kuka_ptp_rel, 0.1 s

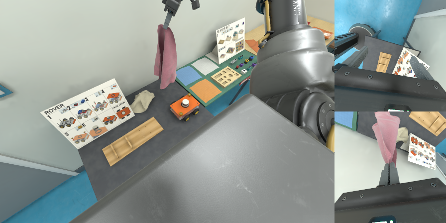R joints 121 45 -115 69 -73 27 78, 645 -421 1327, 28 24 -93, -64 77 0, 2. L joints 135 52 -132 116 -74 21 -118, 450 401 1256, 0 0 -100, 100 9 0, 110. Torso joints 937. Base. Head -36 58. Camera 107 -41 1619, 43 -31 -84, -58 -81 0

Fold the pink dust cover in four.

R: GRIP(0.0)
